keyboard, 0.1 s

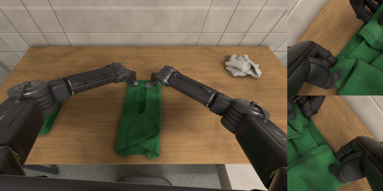R 60 595 483, -1 100 1, -22 -1 98, 1, tips 14 40 101, 17 54 106, 3 53 105, -11 48 102, -23 49 92. L -64 594 496, 1 100 1, -33 1 -94, 2, tips 14 -36 102, 18 -53 106, 3 -50 105, -11 -47 103, -23 -46 92. Base. Head 3 55. Camera 1410, 0 82 57, 100 0 0

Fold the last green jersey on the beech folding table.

R> x1 middle 0 -1 0 ring 0 -1 0 L> x2
